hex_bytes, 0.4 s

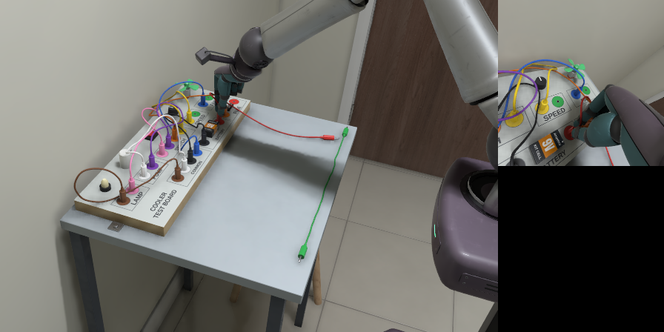R -26 650 1058, -14 99 -4, -28 0 96, 0, tips 13 37 126, 17 51 126, 6 45 63, -10 42 56, -22 42 51. Base. Camera 1534, 4 61 79, 100 -7 0

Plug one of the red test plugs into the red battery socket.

8177FD7D58078047FFFFF800800800800800800800800800800800800800800800800800800
